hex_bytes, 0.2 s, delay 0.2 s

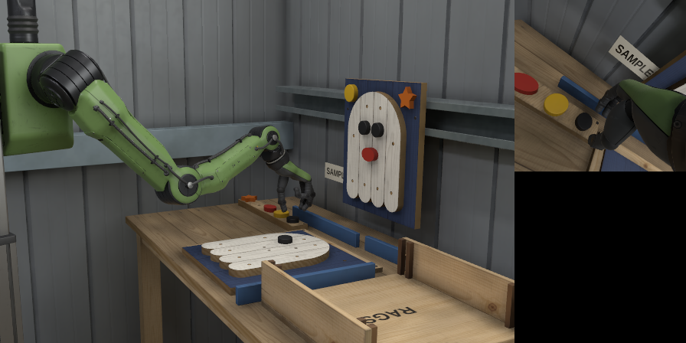R 100 417 1659, -1 100 -2, 90 2 44, 43, tips 15 17 124, 24 76 126, 6 75 125, -10 40 66. Base. Camera 486, 0 19 98, 100 0 0

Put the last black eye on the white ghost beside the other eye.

8108098057EB8087E98C6800800800800800800800800800800800800800800800
